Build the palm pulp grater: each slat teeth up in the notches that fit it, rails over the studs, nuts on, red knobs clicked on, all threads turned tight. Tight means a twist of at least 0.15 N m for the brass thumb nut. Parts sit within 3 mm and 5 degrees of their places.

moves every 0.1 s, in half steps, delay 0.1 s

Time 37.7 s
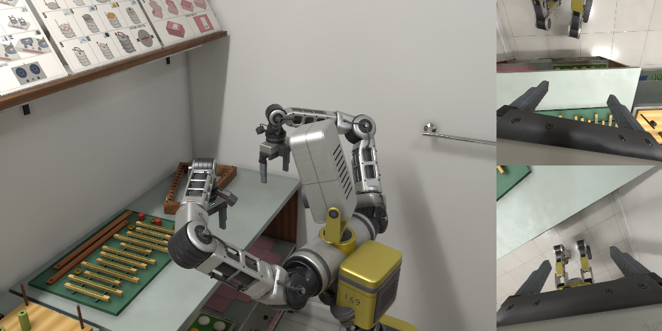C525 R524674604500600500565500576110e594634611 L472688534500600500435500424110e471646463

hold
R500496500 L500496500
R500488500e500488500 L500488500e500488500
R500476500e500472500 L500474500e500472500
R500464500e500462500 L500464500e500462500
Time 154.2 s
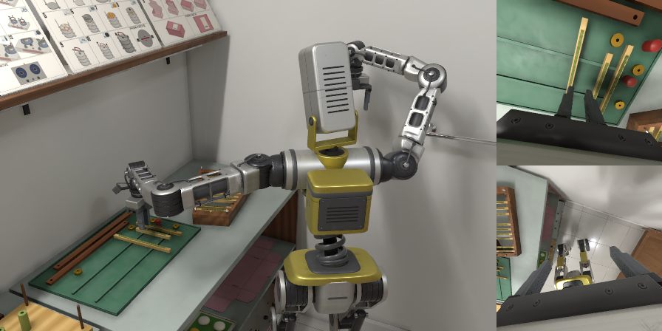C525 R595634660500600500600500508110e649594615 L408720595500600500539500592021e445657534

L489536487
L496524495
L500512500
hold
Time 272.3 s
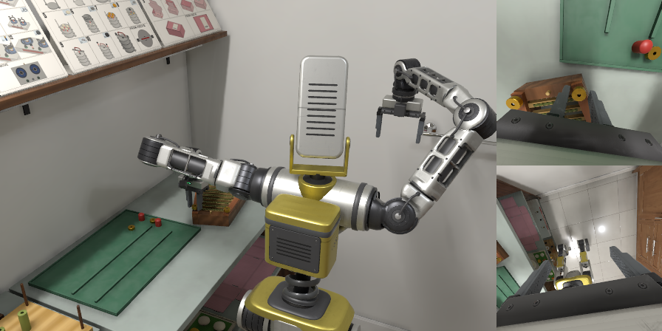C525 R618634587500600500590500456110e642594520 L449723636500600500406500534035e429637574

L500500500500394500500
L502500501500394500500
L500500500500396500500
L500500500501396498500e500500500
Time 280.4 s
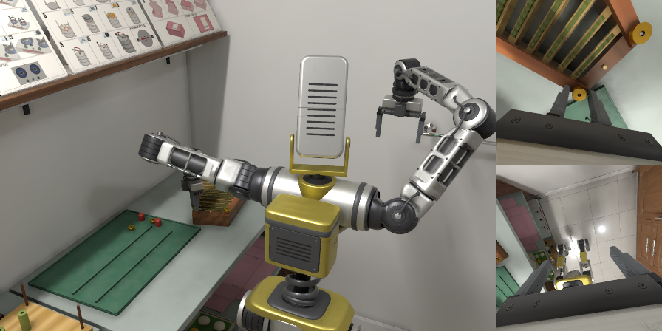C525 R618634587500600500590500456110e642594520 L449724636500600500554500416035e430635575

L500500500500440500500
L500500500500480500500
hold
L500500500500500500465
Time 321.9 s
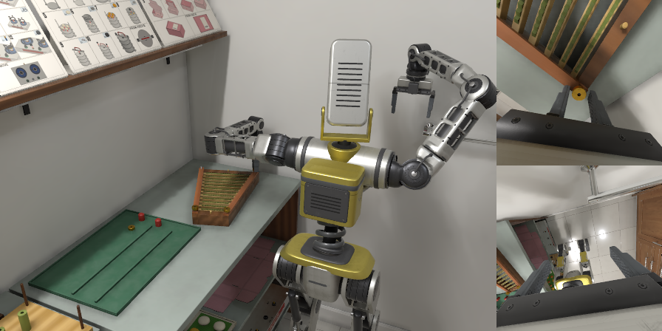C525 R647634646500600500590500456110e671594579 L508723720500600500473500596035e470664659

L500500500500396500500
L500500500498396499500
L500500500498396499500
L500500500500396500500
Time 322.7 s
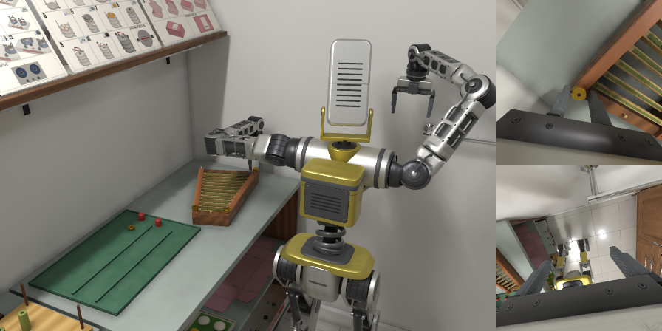C525 R647634646500600500590500456110e671594579 L508723720500600500404500472035e470666659

L500500500501396498500
L500500500500396500500
L500500500500396500500
L500500500500396500500
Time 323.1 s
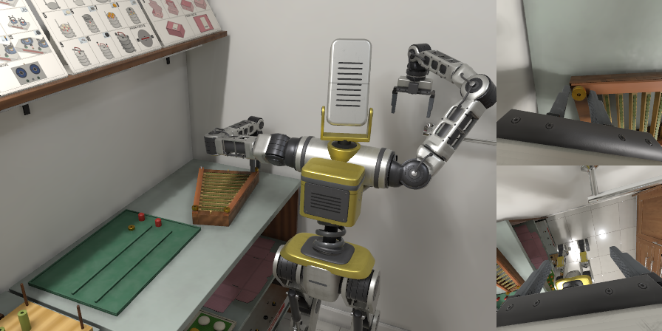C525 R647634646500600500590500456110e671594579 L508723720500600500462500408035e470665659

L500500500500396500500
L500500500500396500500
L500500500500402500500
L500500500500438500500
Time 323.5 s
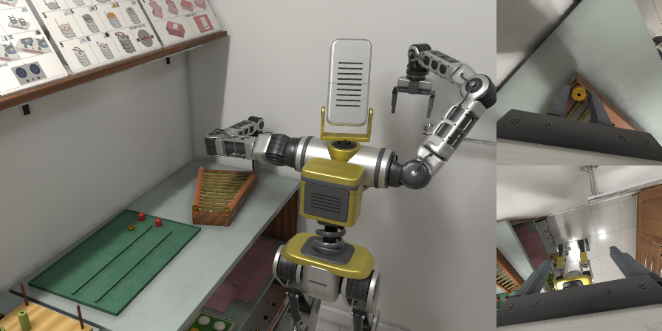C525 R647634646500600500590500456110e671594579 L508723720500600500538500408035e471666659

hold
hold
L500500500500500500465
hold
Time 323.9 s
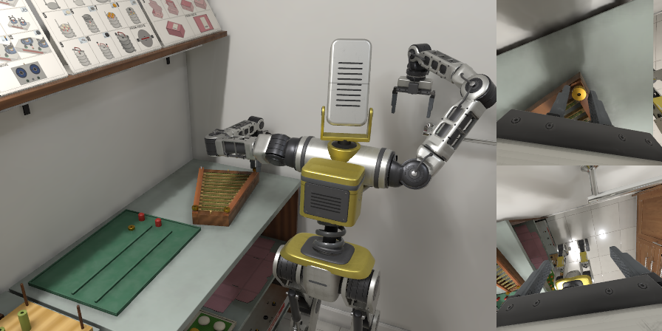C525 R647634646500600500590500456110e671594579 L508723720500600500554500416035e471666659

hold
hold
hold
hold
L500500500500544500500
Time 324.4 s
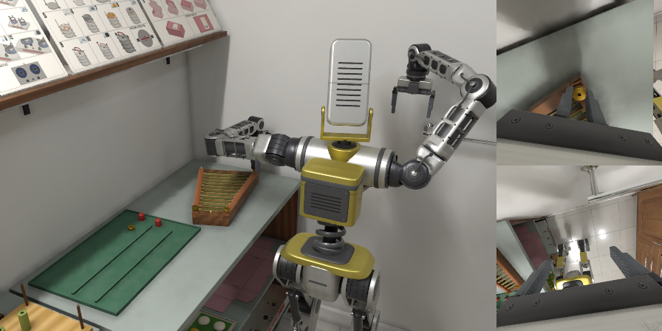C525 R647634646500600500590500456110e671594579 L508723720500600500555500416023e471666659

L500500500500588500500
L500500500500604500500
L500500500500604500500e499492502
L500500500500604500500
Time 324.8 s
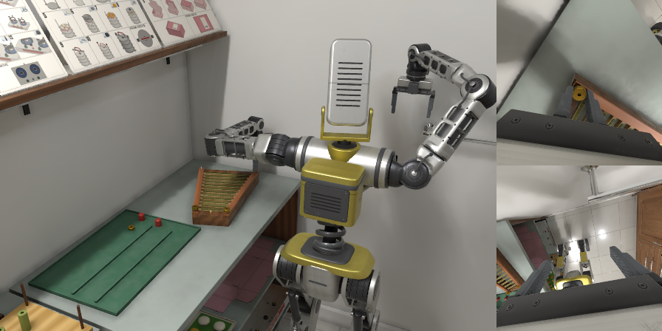C525 R647634646500600500590500456110e671594579 L508723720500600500495500400023e471666659

L500500500500606500500
L500500500500606500500
L500500500500604500500
L500500500500604500500
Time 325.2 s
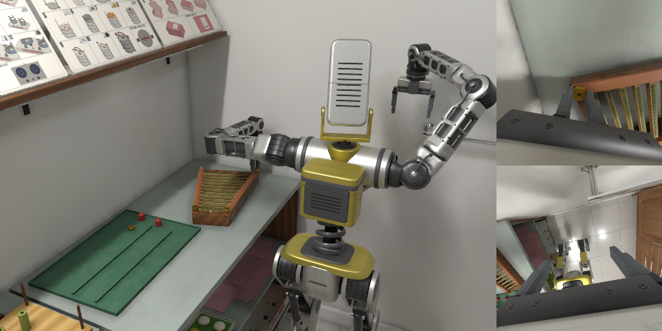C525 R647634646500600500590500456110e671594579 L508723720500600500425500433023e470665659

L500500500500604500500
L500500500500604500500
L500500500502606501500
L500500500502606501500
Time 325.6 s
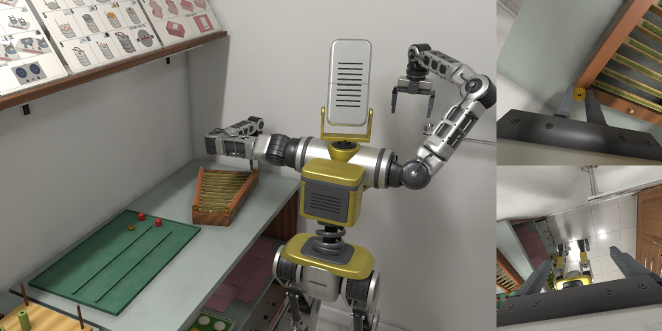C525 R647634646500600500590500456110e671594579 L508723720500600500400500506023e470665659

L500500500499604502500
L500500500499604502500
L500500500502604501500
L500500500502604501500
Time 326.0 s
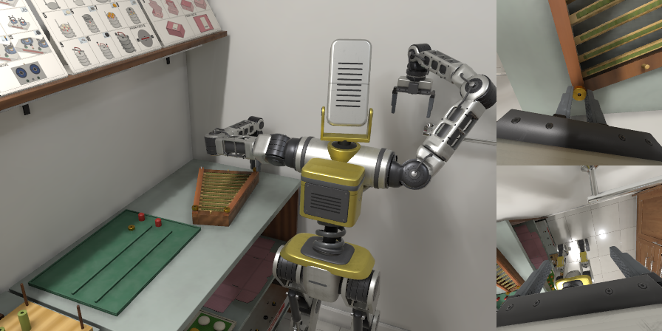C525 R647634646500600500590500456110e671594579 L508723720500600500434500575023e471665659

L500500500500604500500
L500500500500606500500e498492499
L500500500502606501500
L500500500502604501500
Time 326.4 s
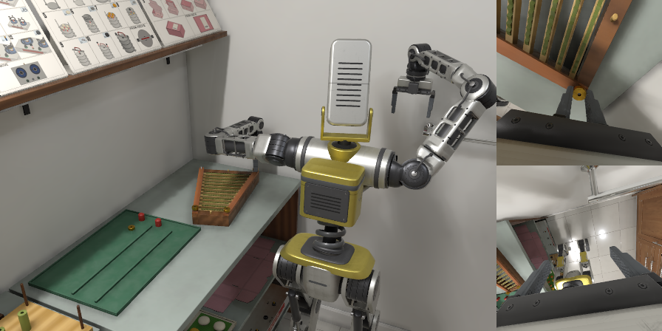C525 R647634646500600500590500456110e671594579 L508723720500600500508500600023e470665659

L500500500502604501500
L500500500500604500500
L500500500500604500500
L500500500500606500500
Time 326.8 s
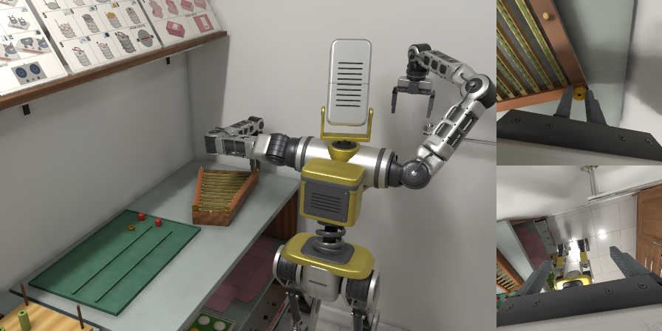C525 R647634646500600500590500456110e671594579 L508723720500600500582500557023e470664659

L500500500500606500500
L500500500502604501500
L500500500502596501512
L500500500500560500500
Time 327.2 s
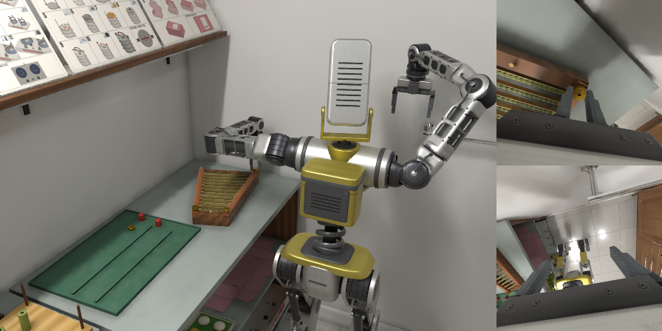C525 R647634646500600500590500456110e671594579 L508723720500600500600500492023e470664659

L500500500500522500500
hold
L500500500500492500500
L500500500500456500500
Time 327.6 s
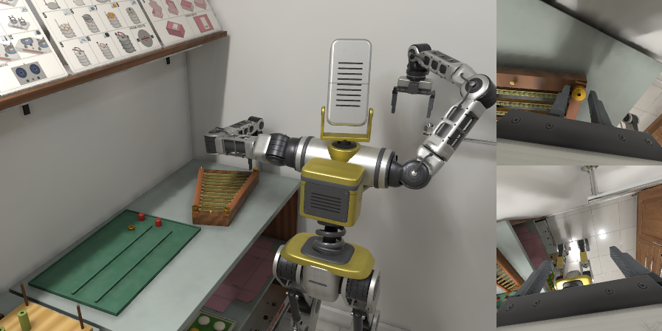C525 R647634646500600500590500456110e671594579 L508723720500600500597500474035e470664659

L500500500500416500500
L500500500500398500500
L500500500500396500500
L500500500500396500500
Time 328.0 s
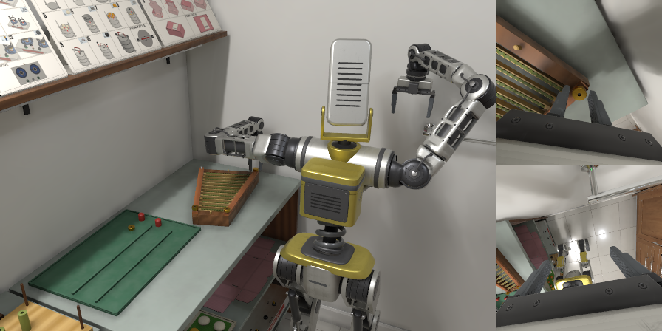C525 R647634646500600500590500456110e671594579 L508723720500600500594500535035e470665659

L500500500500396500500e501494503
L500500500500396500500
L500500500501394498500
L500502500500394500500
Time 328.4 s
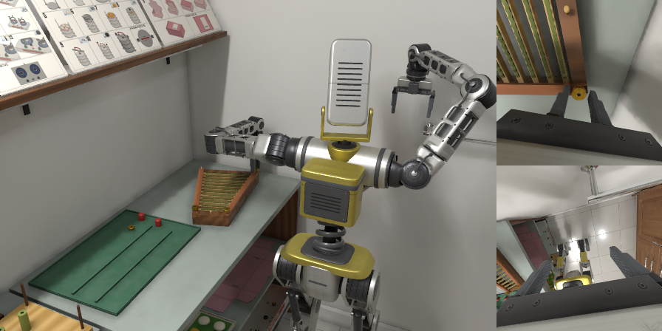C525 R647634646500600500590500456110e671594579 L508723720500600501531499595035e470664659

L500500500500396500500
L500500500500396500500
L498500499501396498500
L500500500499396497500
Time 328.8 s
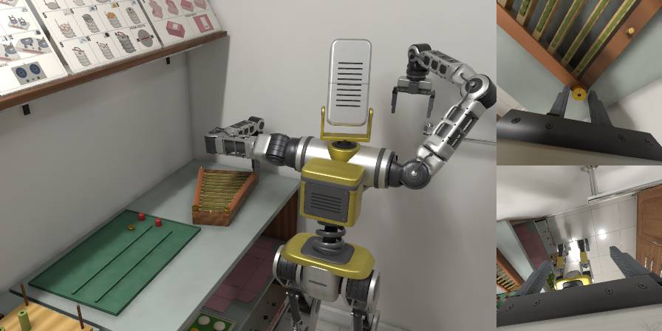C525 R647634646500600500590500456110e671594579 L508723720500600501455499589035e470664659

L500498500498396499500
L500500500500396500500
L500500500500396500500
L500500500500396500500
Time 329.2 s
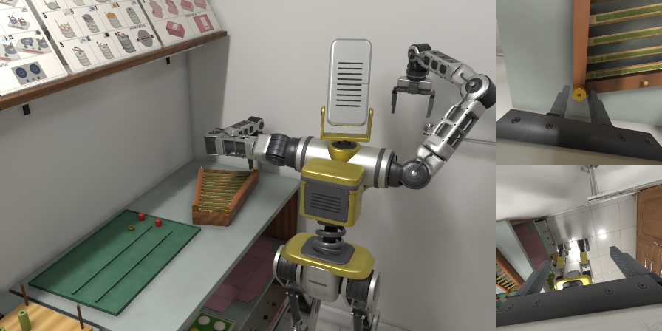C525 R647634646500600500590500456110e671594579 L508723720500600500408500540035e470665659

L500500500500396500500
L500500500501396498500
L500500500501394498500
L500500500500394500500e501494503
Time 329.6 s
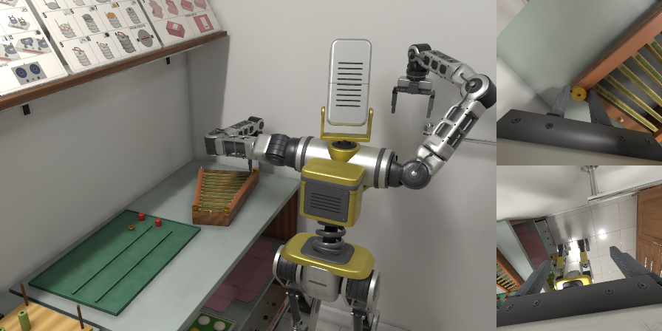C525 R647634646500600500590500456110e671594579 L508723720500600501412500453035e470665658

L502500501500396500500
L500500500501396498500
L500500500501396498500
L500500500500396500500
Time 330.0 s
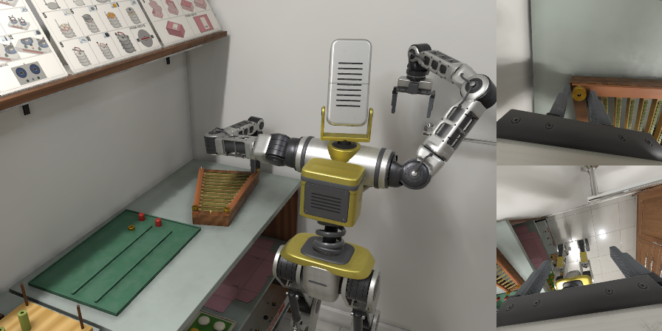C525 R647634646500600500590500456110e671594579 L508723720500600501471501404035e470665659

L500500500498396499500
L500500500498396499500
L500500500500402500500
L500500500502438501500
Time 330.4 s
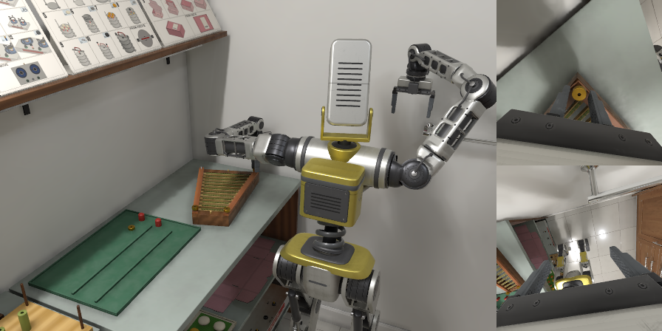C525 R647634646500600500590500456110e671594579 L508723720500600500538500408035e471666659

hold
L500500500500498500500
L500500500500500500465
hold
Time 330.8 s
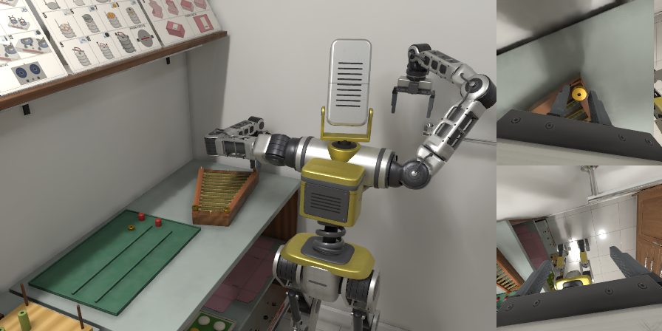C525 R647634646500600500590500456110e671594579 L508723720500600500555500416030e470666659

hold
hold
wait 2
L500500500500544500500
L500500500500588500500
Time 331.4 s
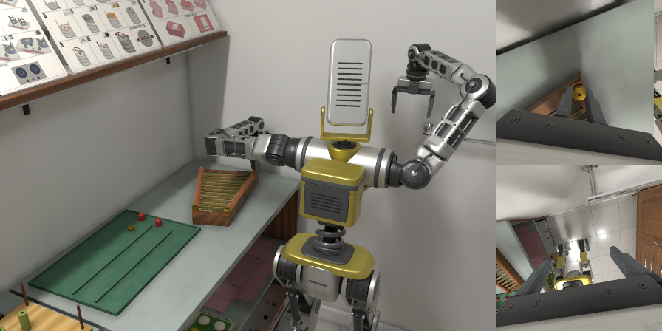C525 R647634646500600500590500456110e671594579 L508723720500600500551501414023e470666659

L500500500500604500500
L500500500500604500500
L500500500500604500500
L500500500499606502500
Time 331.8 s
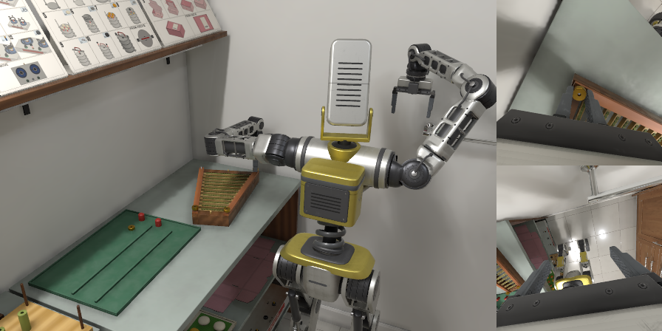C525 R647634646500600500590500456110e671594579 L508723720500600501476501403023e470666659

L500500500499606502500
L500500500500604500500
L500500500500604500500
L500500500500604500500
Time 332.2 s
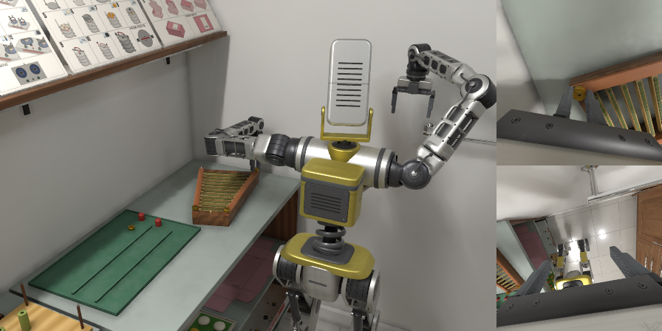C525 R647634646500600500590500456110e671594579 L508723720500600500419500441023e470666659

L500500500500604500500e499490502
L500500500500604500500
L500500500500606500500
L500500500502606501500
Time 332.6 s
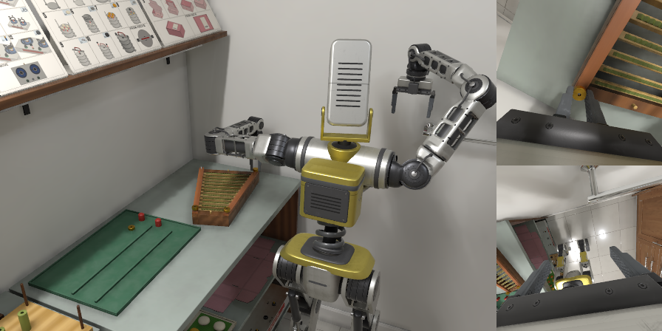C525 R647634646500600500590500456110e671594579 L508723720501600500403500526023e470664659

L500500500502604501500
L500500500499604502500
L500500500499604502500
L500500500502604501500
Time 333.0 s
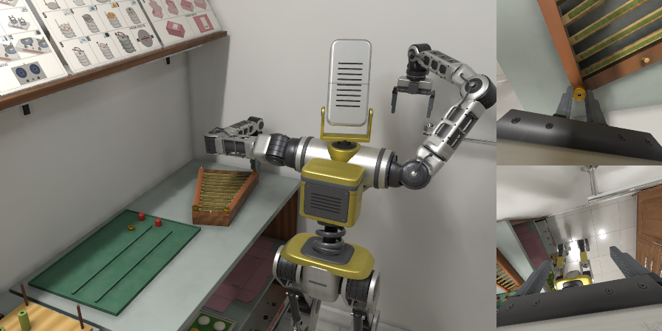C525 R647634646500600500590500456110e671594579 L508723720500600500442500582023e470664659

L500500500502606501500
L500500500502606501500
L500500500502604501500
L500500500502604501500
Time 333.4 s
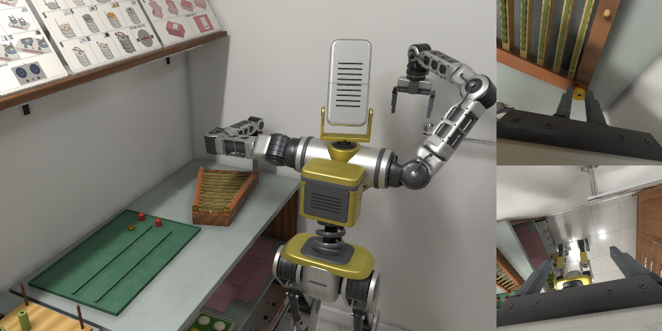C525 R647634646500600500590500456110e671594579 L508723720500600500527500596023e470665659

L500500500502604501500
L500500500500604500500
L500500500500606500500
L500500500500606500500
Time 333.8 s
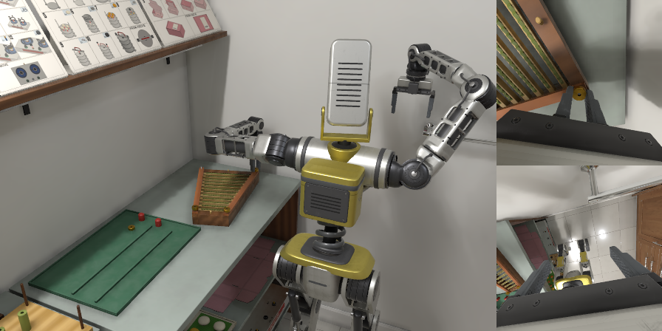C525 R647634646500600500590500456110e671594579 L508723720500600500588500548023e470665659

L500500500500604500500
L500500500502596501512
L500500500502560501500
L500500500500522500500
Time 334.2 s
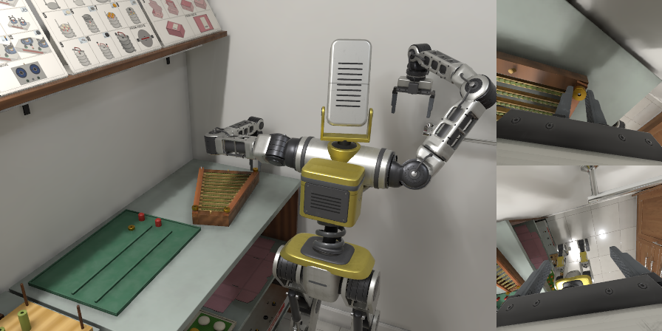C525 R647634646500600500590500456110e671594579 L508723720500600500599500483035e470665659

hold
L500500500500492500500
L500500500500456500500
L500500500500416500500e498494499
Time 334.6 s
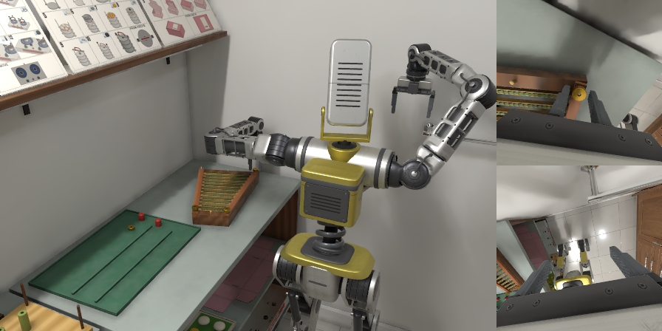C525 R647634646500600500590500456110e671594579 L508723720500600500598500480035e470665659

L500500500500398500500
L500500500500396500500
L500500500500396500500
L500500500500396500500
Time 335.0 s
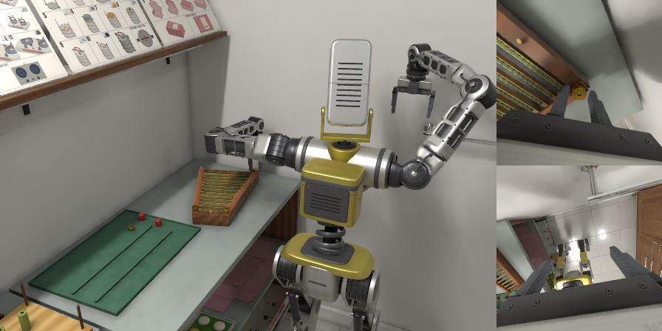C525 R647634646500600500590500456110e671594579 L508723720500600500590500544035e470664659

L500500500500396500500
L500500500501394498500
L500500500501394498500
L500500500498396499500
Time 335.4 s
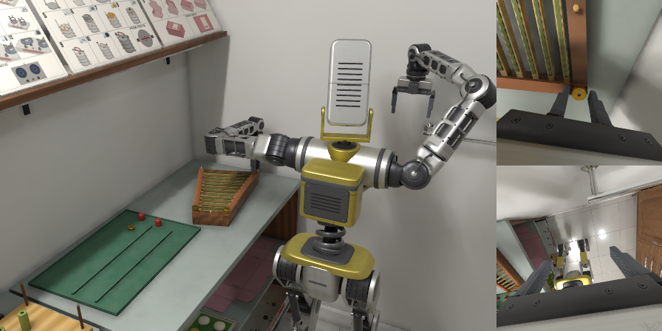C525 R647634646500600500590500456110e671594579 L508723720500600501522499598035e470664659

L500500500498396499500
L500500500500396500500
L500500500500396500500
L500500500500396500500
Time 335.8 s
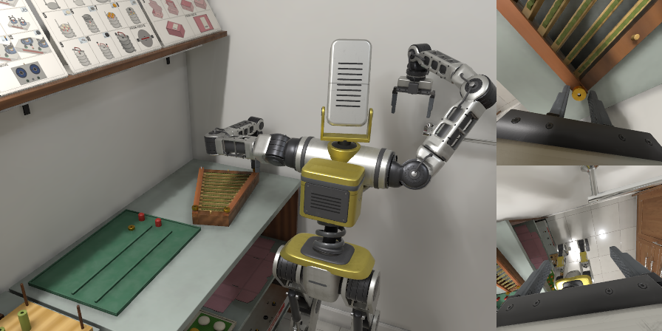C525 R647634646500600500590500456110e671594579 L508723720500600500455500589035e470665659

L500500500500396500500e498494499
L500500500501396498500
L500500500501396498500
L501500498498396499500
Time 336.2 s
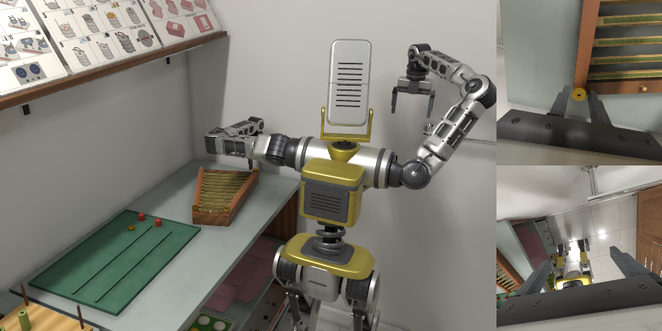C525 R647634646500600500590500456110e671594579 L508723720500600501405500530035e470664659

L500500500498394499500
L500500500500394500500
L500500500500396500500
L500500500500396500500
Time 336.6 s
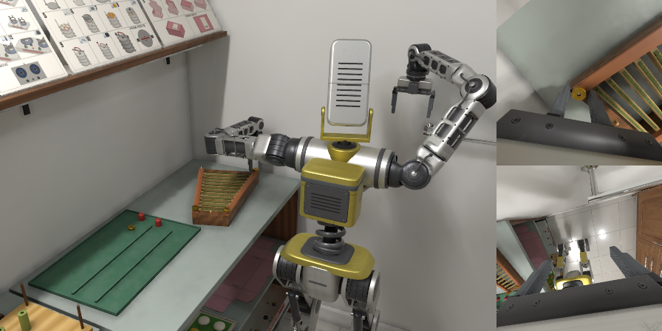C525 R647634646500600500590500456110e671594579 L508723720500600500412500453035e470665659

L500500500500396500500
L500500500500396500500
L500500500501396498500
L500500500501396498500
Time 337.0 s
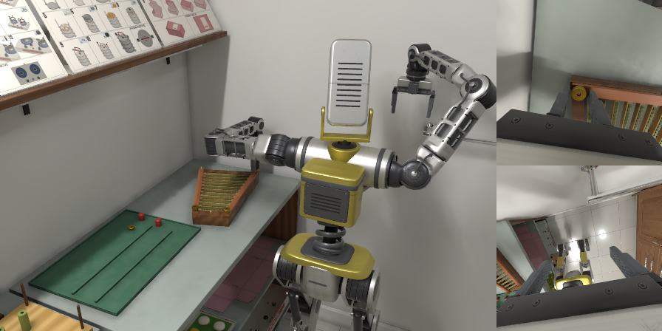C525 R647634646500600500590500456110e671594579 L508723720500600500481500402035e470666659

L500500500500396500500
L500500500500402500500
L500500500500438500500
hold
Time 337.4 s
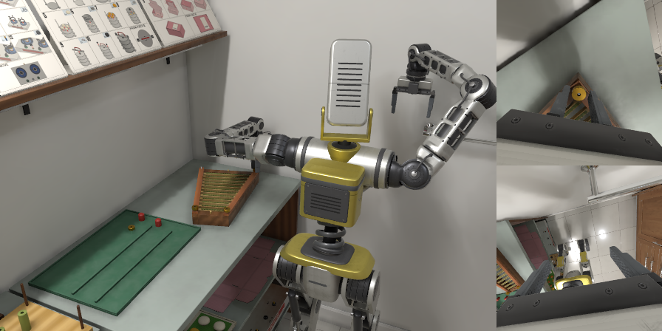C525 R647634646500600500590500456110e671594579 L508723720500600500551500414035e470666659

hold
L500500500500500500465
hold
L500500500
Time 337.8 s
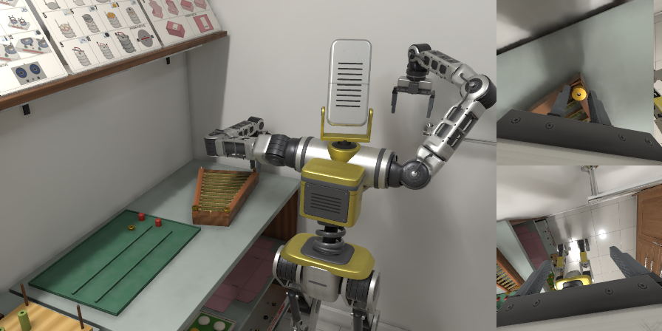C525 R647634646500600500590500456110e671594579 L508723720500600500555500416023e470666659

hold
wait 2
L500500500500544500504e501494503
L500500500500588500500
L500500500500604500500
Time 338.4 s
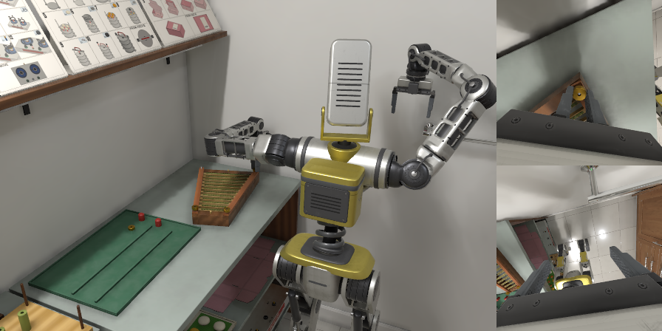C525 R647634646500600500590500456110e671594579 L508723720500600500543500410023e470666659

L500500500500606500500
L500500500500606500500
L500500500502604501500
L500500500502604501500
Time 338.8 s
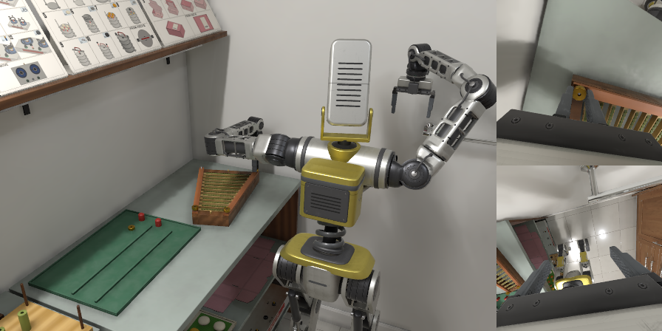C525 R647634646500600500590500456110e671594579 L508723720500600500466500406023e470665659

L500500500500604500500
L500500500499606502500
L500500500499606502500
L500500500500604500500
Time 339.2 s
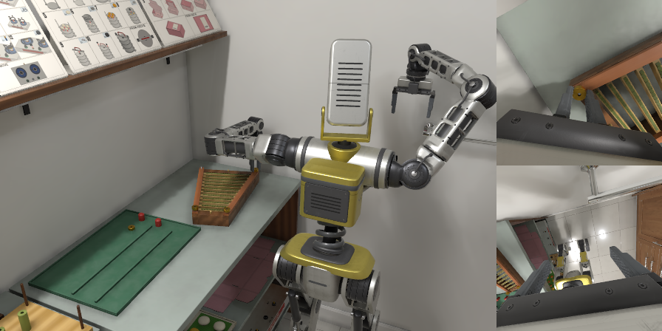C525 R647634646500600500590500456110e671594579 L508724720500600500405500468023e470666659

L500500500500604500500
L498500499500606500500
L498500499502606501500e499492502
L498500499501604503500
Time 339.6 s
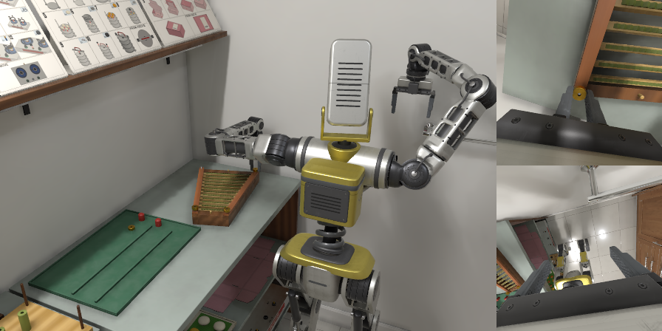C525 R647634646500600500590500456110e671594579 L508724720501600500407501536023e470666659

L498500499501604503500
L498500499499604502500
L498500499500604500500
L498500499502606501500
